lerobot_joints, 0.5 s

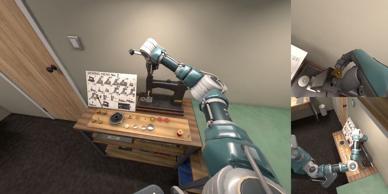R joints 82 41 -65 78 45 -94 63, 685 -276 299, -1 0 -100, 81 -59 0, 26, tips 15 25 124, 24 65 126, 6 67 125, -9 40 59, -22 40 53. Torso joints 728. Base. Head -21 44. Camera 132 -33 653, 67 -25 -69, -35 -94 0
{"j1.pos": 82.1, "j2.pos": 41.4, "j3.pos": -64.6, "j4.pos": 78.4, "j5.pos": 44.9, "j6.pos": -93.6, "j7.pos": 63.4, "grip.pos": 27, "thumb_x.pos": 15.0, "thumb_y.pos": 25.4, "thumb_z.pos": 124.4, "index_x.pos": 24.4, "index_y.pos": 65.2, "index_z.pos": 125.8, "middle_x.pos": 6.0, "middle_y.pos": 66.9, "middle_z.pos": 125.4, "ring_x.pos": -9.1, "ring_y.pos": 39.7, "ring_z.pos": 58.7, "little_x.pos": -21.6, "little_y.pos": 39.8, "little_z.pos": 53.0, "t1.pos": 727.8, "forward.pos": 0.0, "left.pos": 0.0, "turn_left.pos": 0.0, "pan.pos": -20.6, "tilt.pos": 43.7}

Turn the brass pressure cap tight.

{"j1.pos": 78.1, "j2.pos": 47.4, "j3.pos": -56.6, "j4.pos": 72.8, "j5.pos": 73.7, "j6.pos": -74.1, "j7.pos": 0.4, "grip.pos": 33, "thumb_x.pos": 14.8, "thumb_y.pos": 23.0, "thumb_z.pos": 124.3, "index_x.pos": 23.4, "index_y.pos": 70.2, "index_z.pos": 125.8, "middle_x.pos": 6.0, "middle_y.pos": 70.8, "middle_z.pos": 125.4, "ring_x.pos": -9.8, "ring_y.pos": 39.6, "ring_z.pos": 63.6, "little_x.pos": -21.0, "little_y.pos": 38.7, "little_z.pos": 58.4, "t1.pos": 727.7, "forward.pos": 0.1, "left.pos": 0.0, "turn_left.pos": 0.0, "pan.pos": -20.6, "tilt.pos": 43.7}
